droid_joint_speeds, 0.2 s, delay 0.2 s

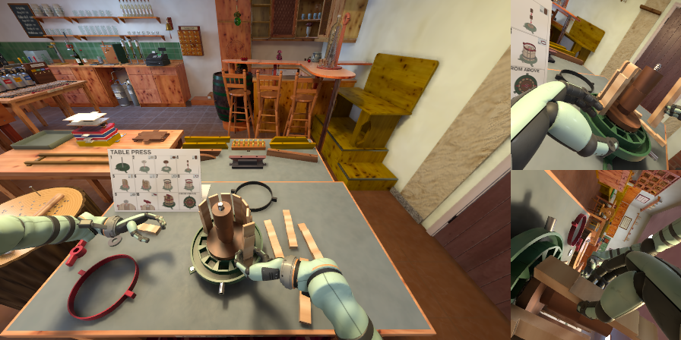R joints 4 14 -29 131 64 -63 -83, 349 20 168, 81 43 -39, -43 90 10, 25, tips 13 20 104, 20 58 105, 5 58 105. L joints 72 67 -123 61 2 100 90, 427 321 141, -48 -85 -22, -87 49 1, 42, tips 13 -12 104, 20 -66 105, 5 -67 106. Torso joints 249. Base. Head 0 32. Camera 122 2 631, 79 0 -62, 0 -100 0

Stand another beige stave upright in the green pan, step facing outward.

[0.03, 0.10, -0.14, -0.23, 0.27, 0.52, -0.75, 0.87, -0.007, -0.037, 0.015, 0.003, 0.015, 0.001, 0.002, 0.015, 0.005, 0.00, 0.00, 0.00, 0.00, 0.00, 0.01, 0.00, 0.47, 0.000, 0.000, 0.000, 0.000, 0.000, 0.000, 0.000, 0.000, 0.000, 0.000, 0.000, 0.000, 0.00, 0.00, 0.00]
